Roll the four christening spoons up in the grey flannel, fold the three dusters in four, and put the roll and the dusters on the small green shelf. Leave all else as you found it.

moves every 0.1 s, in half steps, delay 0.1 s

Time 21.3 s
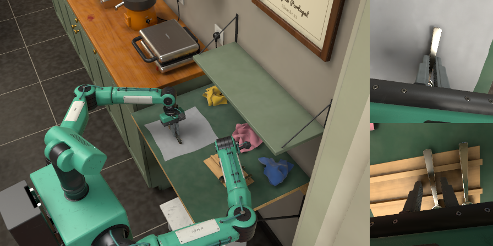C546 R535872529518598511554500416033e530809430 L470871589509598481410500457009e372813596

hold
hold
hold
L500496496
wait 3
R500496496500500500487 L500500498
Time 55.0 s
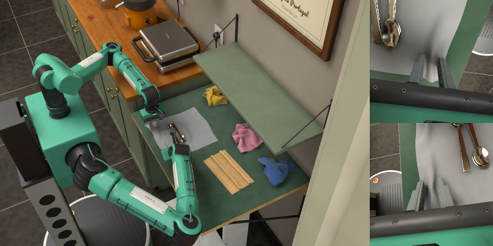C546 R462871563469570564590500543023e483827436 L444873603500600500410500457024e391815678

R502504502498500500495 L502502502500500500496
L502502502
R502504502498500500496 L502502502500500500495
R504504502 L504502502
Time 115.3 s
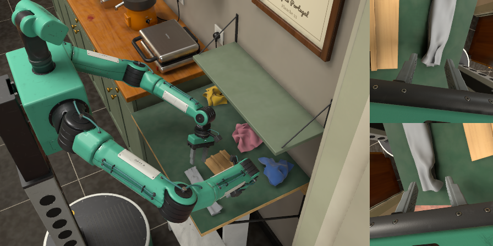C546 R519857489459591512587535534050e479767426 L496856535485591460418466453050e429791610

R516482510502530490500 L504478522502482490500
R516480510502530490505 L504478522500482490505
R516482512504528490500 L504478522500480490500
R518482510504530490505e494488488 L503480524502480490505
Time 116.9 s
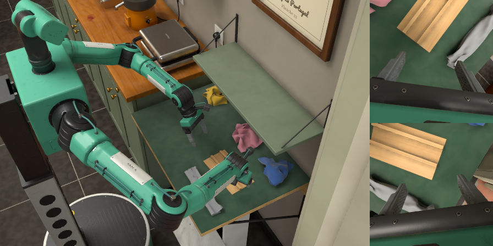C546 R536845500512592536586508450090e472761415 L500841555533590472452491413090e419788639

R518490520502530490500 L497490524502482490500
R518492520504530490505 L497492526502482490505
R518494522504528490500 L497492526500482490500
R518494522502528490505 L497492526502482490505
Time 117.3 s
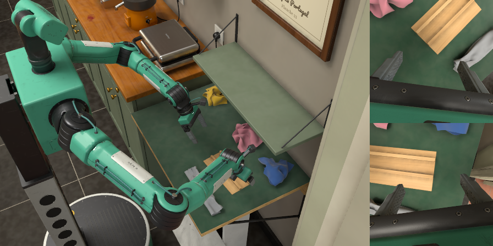C546 R541843504526590534573504432100e474761417 L500840560543588479464495407100e416789643

R517494524502530490500 L497494526502480490500
R517494526504532490505 L495496526502480490505
R515496526504530490500 L493498528502482490500
R515496526502528490500 L493496526502484490500
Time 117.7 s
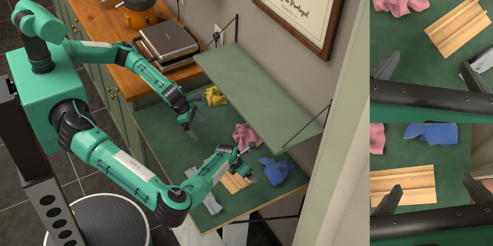C546 R545843509540587529556502417110e476763421 L500839566552584487478499402110e412791645

R510496516500518492500 L496496516500488494500
hold
hold
hold
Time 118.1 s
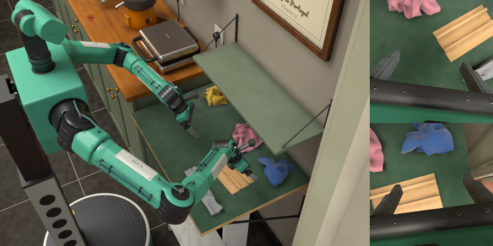C546 R548843513548585523545500410110e478766424 L500838570557582492486500401110e410793646

hold
hold
R514514518500502500483e515508526
R533532533502506498466e527518549
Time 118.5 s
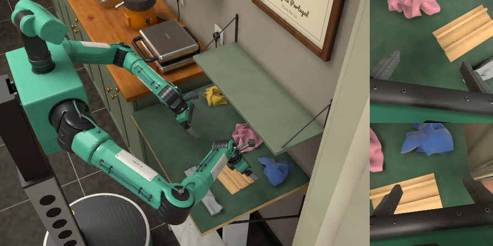C546 R548843513548585524544500410110e478766424 L500838569557582492486500401110e410793646

R541538539502508498500e529532561
R541536539500508498471e523534559
R539536537500508496500e521532560
R537536535502508496484e519530560
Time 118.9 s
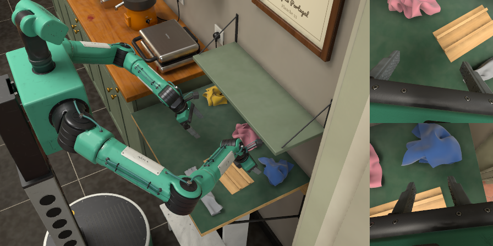C546 R558852521550584522540500408058e483771435 L500838569557582492486500401110e410793646

R537536535502508496500
R539534537500506496482
R539534537500506496500
R535534535500508496500
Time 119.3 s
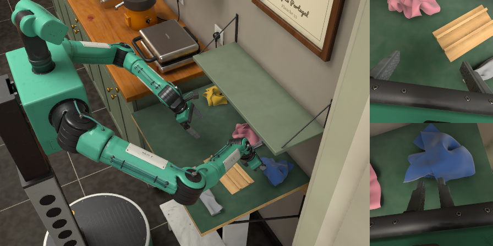C546 R567860529553583520535500406024e486778448 L500838569557582492486500401110e410793646

R520520522
hold
hold
hold
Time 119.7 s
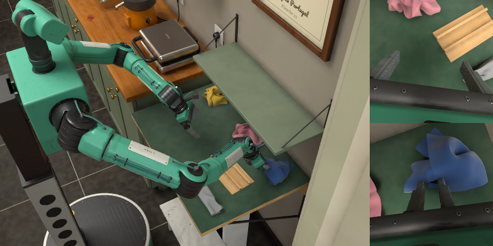C546 R571864533554582518532500405024e488782457 L500838569557582492486500401110e410793646

R498498500
hold
R496504504502506498497
R490512506502514496509
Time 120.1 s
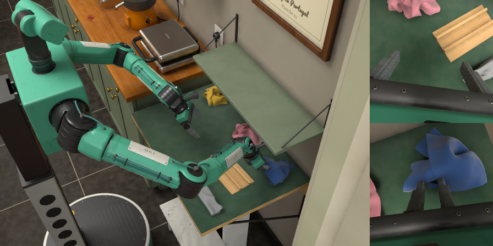C546 R571865533555582518531500405024e488782457 L500838569557582492486500401110e410793646

R490518506502520494507
R492516506500522492500
R498512504500518494500
R504510500
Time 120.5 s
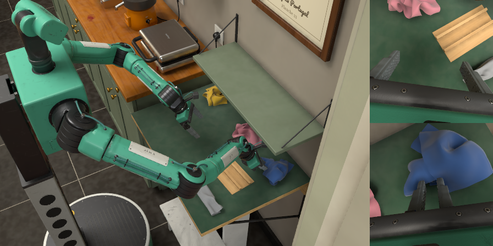C546 R570869534560579511517500402021e486786460 L500838569557582492486500401110e410793646

R508508496
R510504494e504498516
R510502496e504498516
R506504498e504502516
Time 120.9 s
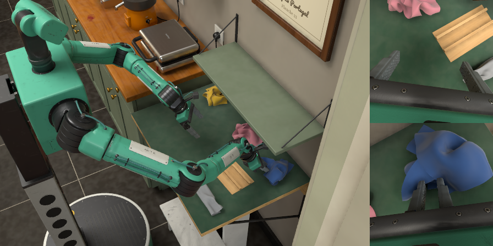C546 R573871533561579509515500401021e486787462 L500838569557582492486500401110e410793646

R502506500
R502506500
R502508500
hold
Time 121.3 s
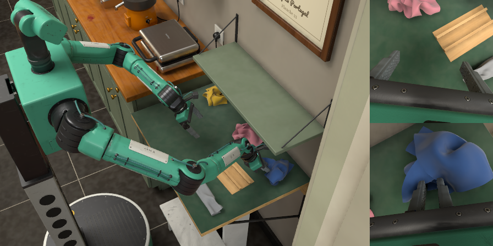C546 R573871533561579509515500401021e487787463 L499838569557582492486500401110e410793646

hold
R498502500
R498496498
R500496494
R500498492
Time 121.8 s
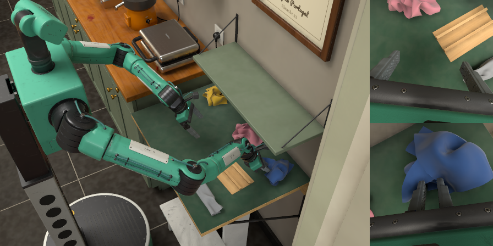C546 R573871533561579509515500401021e487787463 L500839569557582492486500401110e410793646

R498500494
hold
R498502498
R498504498
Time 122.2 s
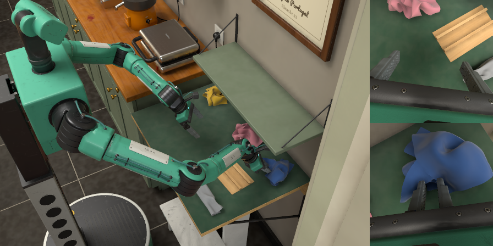C546 R574871532561579510515500401020e487787462 L500838569557582492486500401110e410793646

R494504498
R490504498500502500497
R488504498
R486504498500500500496
R486504498
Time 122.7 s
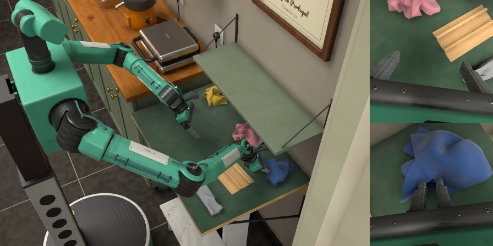C546 R573871531561578509515500401017e486787462 L500838569557582492486500401110e410793646

R488504500500500502496
R488502500
R488502502500500502497
R488502500
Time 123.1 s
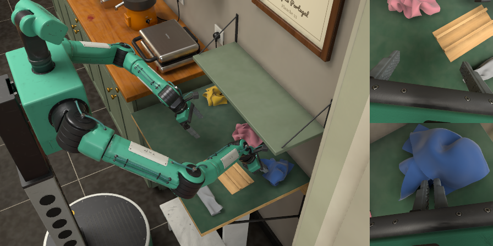C546 R571871531561578509515500401010e486788460 L500838569557582492486500401110e410793646

R488502502500500502495
R488502502
R490502502
hold
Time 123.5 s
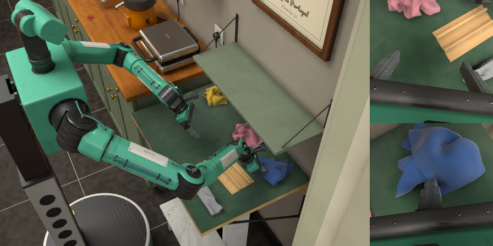C546 R570871531561579509514500401000e486788459 L500838569557582492486500401110e410793646

hold
hold
R490494500500500500510
R488484498500500500511
R490478496
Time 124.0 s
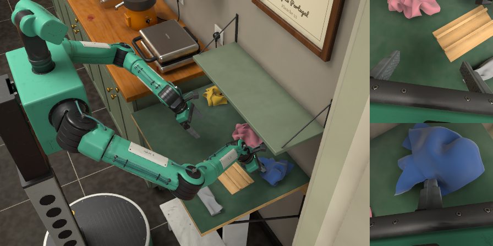C546 R569871531561579509515500401008e485787458 L500838569557582492486500401110e410793646

R492478496500500500508
R490480496
R490482492500500500507
R490486490
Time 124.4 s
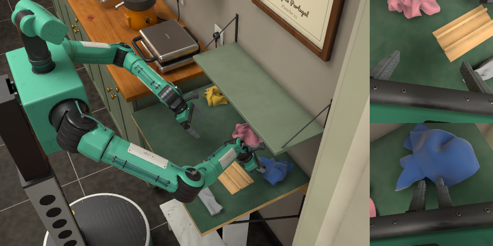C546 R568867529561579509515500401019e485786455 L500838569557582492486500401110e410793646

R490488492
hold
R496494498
hold
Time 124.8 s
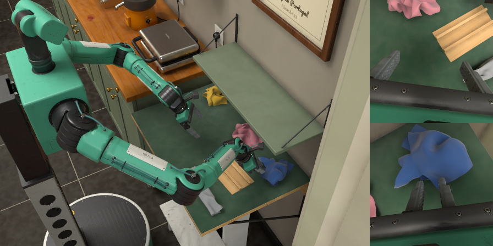C546 R566865527561579509514500401026e485785452 L500838569557582492486500401110e410793646

hold
R504508492500508508497
R512516484500516516495
R512516486498520518500
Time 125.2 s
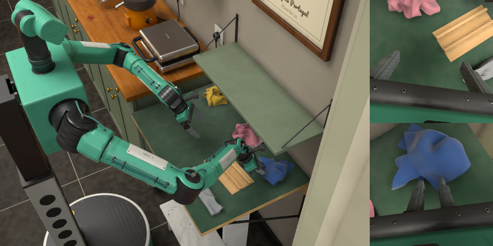C546 R567866526558581506510501401021e485785453 L500838569557582492486500401110e410793646

R508514490498520516500e511500542
R504512496498512510500
R502508500
R500508500500500500500
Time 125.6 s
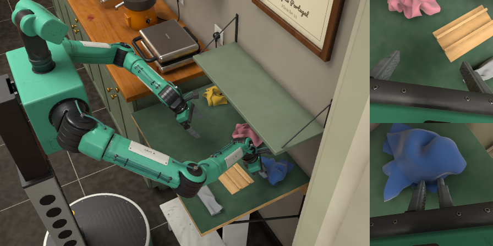C546 R570870524550587499499500400021e487785459 L500838569557582492486500401110e410793646

R500508500
R500506502
R498504502
hold
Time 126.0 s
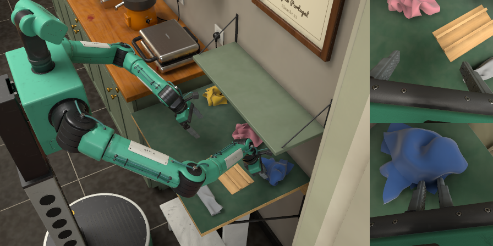C546 R570871524550587500499500400021e487786461 L500838569557582492486500401110e410793646

hold
hold
R500504502500500500494
R500504502500500500490
R500504500
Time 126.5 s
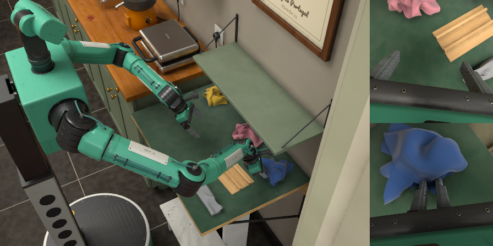C546 R570871524550587500499500400012e487786461 L500838569557582492486500401110e410793646

R500504498500500500497
hold
R498504500500500500497
R500504500
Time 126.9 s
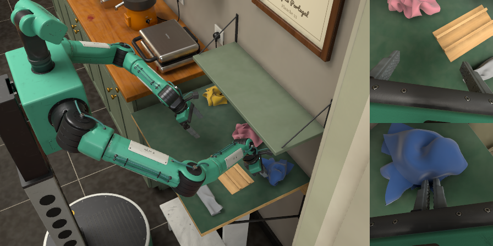C546 R570871524550587500499500400000e487786461 L500838569557582492486500401110e410793646

R500504500500500500508
hold
hold
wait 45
R498504500500500500495
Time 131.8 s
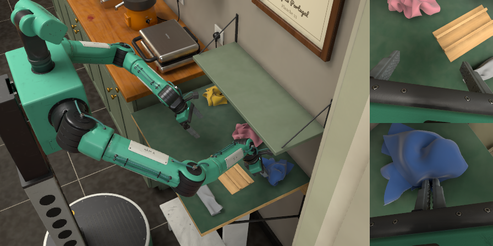C546 R571871524550587500499500400006e487786461 L500838569557582492486500401110e410793646

hold
hold
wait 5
R496496498
R494486496
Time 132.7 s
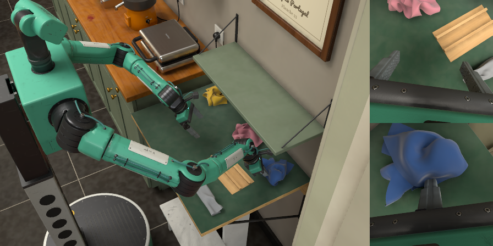C546 R571871524550587500499500400000e487786461 L500838569557582492486500401110e410793646

R492480496
R490476498
R490476498
R492478498
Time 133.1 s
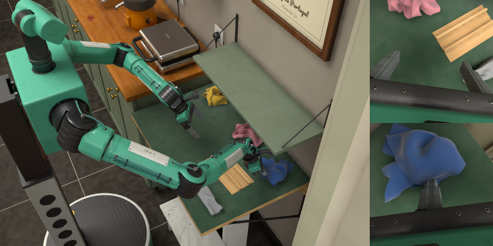C546 R570868524550587500499500400000e487784458 L500838569557582492486500401110e410793646

hold
hold
hold
R506494498500502500519
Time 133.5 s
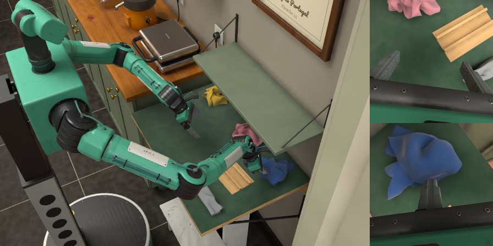C546 R569866523550587500499500400000e487783457 L500838569557582492486500401110e410793646

R514490494500506498538
R514490494500508496500
R510494496498506498500
R508502500500504498500
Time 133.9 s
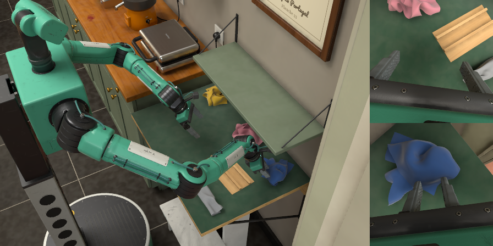C546 R572865522551586498496500400038e487783458 L500838569557582492486500401110e410793646

R504510504
R500516502
R500518502
R500516502
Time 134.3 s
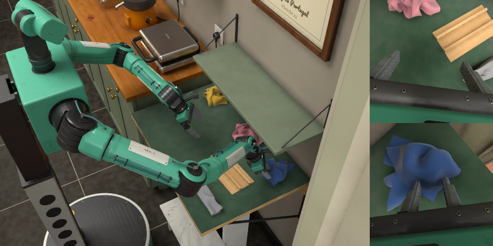C546 R573867522552586497494500400038e487785460 L500838569557582492486500401110e410793646

R498512502
R498510500e504502516
R496510500
hold
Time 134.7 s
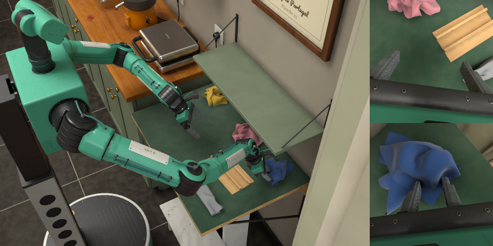C546 R574871523552586497494501400038e487786462 L500838569557582492486500401110e410793646

hold
R498504500498500502500
hold
hold
